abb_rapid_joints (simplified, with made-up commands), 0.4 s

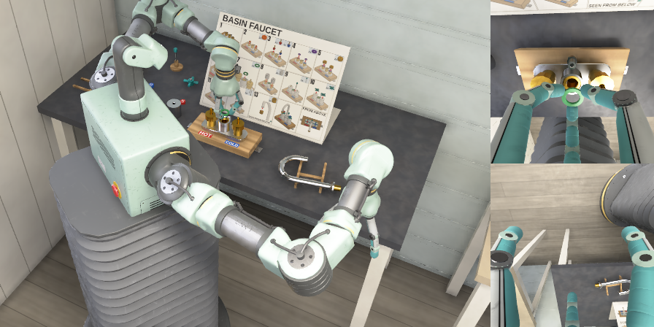R joints 128 78 -108 108 -126 134 72, 376 -455 1107, 0 0 -100, 0 100 0, 142, tips 0 -82 147, 71 41 147, -71 41 147. L joints 106 49 -112 122 -114 90 15, 416 231 962, 0 0 -100, 88 -47 0, 27, tips 0 22 146, 19 -10 146, -19 -11 146. Torso joints 383. Base. Camera -341 -1050 2205, 39 59 -71, 85 -52 3
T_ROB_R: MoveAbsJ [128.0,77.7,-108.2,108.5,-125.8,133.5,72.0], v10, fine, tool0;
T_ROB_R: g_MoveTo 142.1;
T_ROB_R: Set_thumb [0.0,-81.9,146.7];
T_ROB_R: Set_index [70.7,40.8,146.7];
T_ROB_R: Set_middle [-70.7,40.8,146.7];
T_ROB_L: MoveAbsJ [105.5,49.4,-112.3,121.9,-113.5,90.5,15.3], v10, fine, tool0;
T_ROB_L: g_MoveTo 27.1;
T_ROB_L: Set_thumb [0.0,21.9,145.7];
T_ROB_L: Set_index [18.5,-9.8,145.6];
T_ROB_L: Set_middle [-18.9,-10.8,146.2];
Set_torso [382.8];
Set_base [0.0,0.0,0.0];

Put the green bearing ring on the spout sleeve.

T_ROB_R: Set_thumb [0.0,-81.8,146.7];
T_ROB_L: MoveAbsJ [104.3,49.5,-112.7,121.9,-115.0,89.4,16.1], v20, fine, tool0;
T_ROB_L: g_MoveTo 12.6;
T_ROB_L: Set_thumb [0.0,16.2,143.8];
T_ROB_L: Set_index [11.5,-4.8,142.6];
T_ROB_L: Set_middle [-11.9,-4.8,143.2];
Set_base [0.1,-0.1,0.0];
